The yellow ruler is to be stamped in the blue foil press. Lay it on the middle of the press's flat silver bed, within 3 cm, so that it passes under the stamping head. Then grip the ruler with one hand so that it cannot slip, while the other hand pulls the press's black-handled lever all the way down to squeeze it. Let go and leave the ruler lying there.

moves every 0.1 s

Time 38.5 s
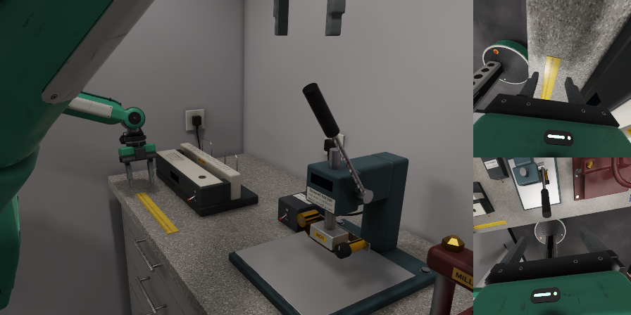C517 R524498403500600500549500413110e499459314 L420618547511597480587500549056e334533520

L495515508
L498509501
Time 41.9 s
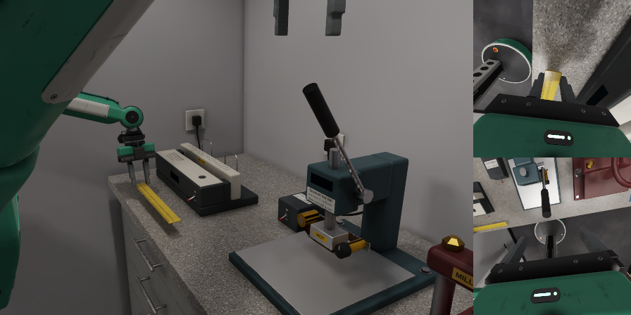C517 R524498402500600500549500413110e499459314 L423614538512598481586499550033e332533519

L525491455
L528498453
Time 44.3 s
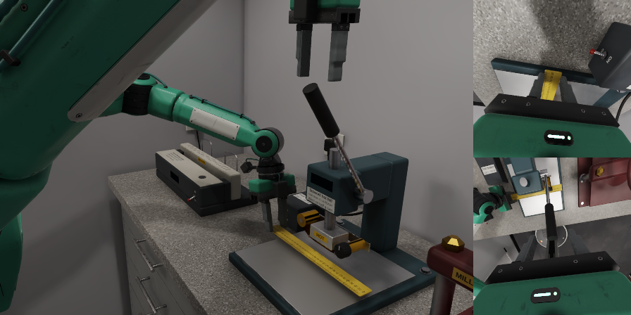C517 R532515409500600501549501413066e505465320 L525616468511597480587500549033e431535505

R500510501 L522501508
R498505500500499500500 L508500505
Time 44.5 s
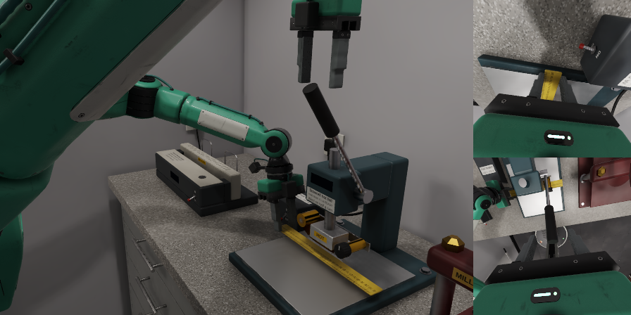C517 R532518410500600500549501413066e506466320 L529617469511597481587500550033e435536502

R498501500
hold
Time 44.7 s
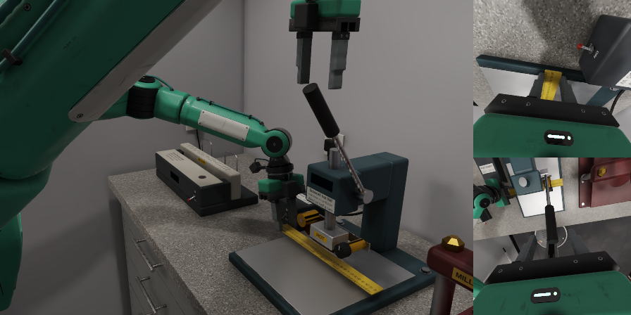C517 R532518410500600500550500413066e506466320 L529617470512597481587499550033e435536502

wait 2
R499499499
R498498499
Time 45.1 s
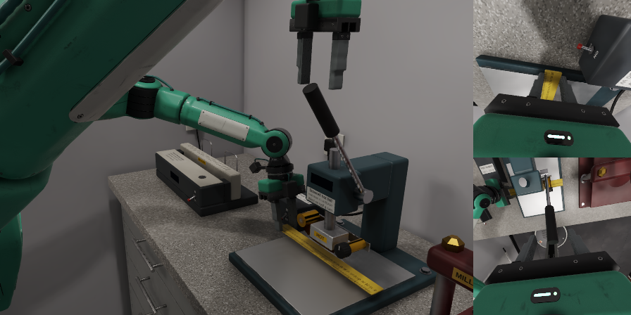C517 R532518410500600500549500413066e506466320 L529617470512597481587499549033e435536502

R497498498 L498499500
hold
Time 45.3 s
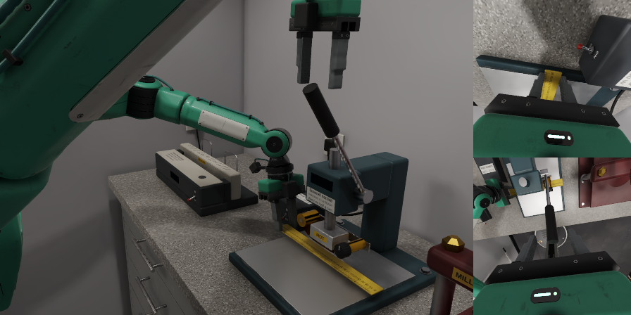C517 R532518410500600500550500413066e506466320 L529617470512597481587499550033e435536502

hold
L499499500
hold
R499499500 L499500499
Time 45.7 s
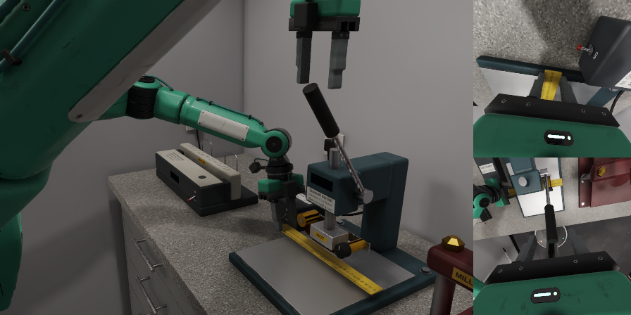C517 R532518410500600500550500413066e506466319 L529617470512597481587500549033e435537502

L498502497
L497503496
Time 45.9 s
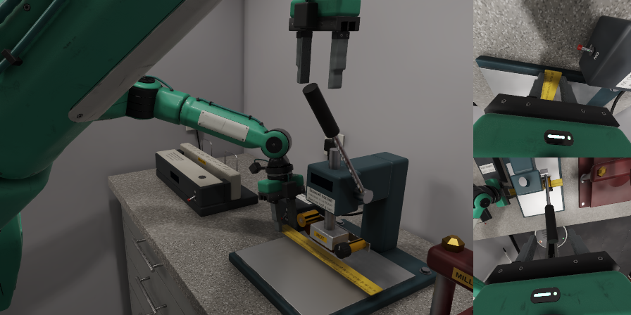C517 R532517410500600500549500413066e506466320 L529617470512597481587500550033e435537502

L497503496
L498503498
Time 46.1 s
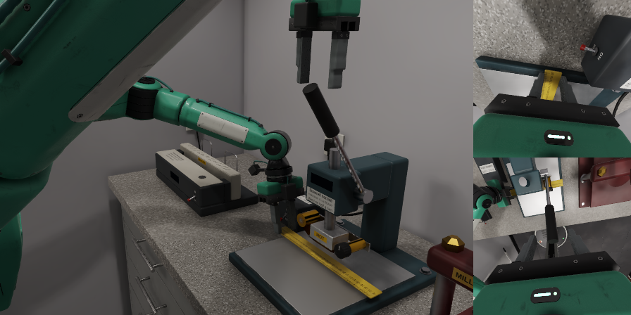C517 R532517410500600500550500413066e506466320 L529618469512597481587499550033e435537502

L499504499
L499504500
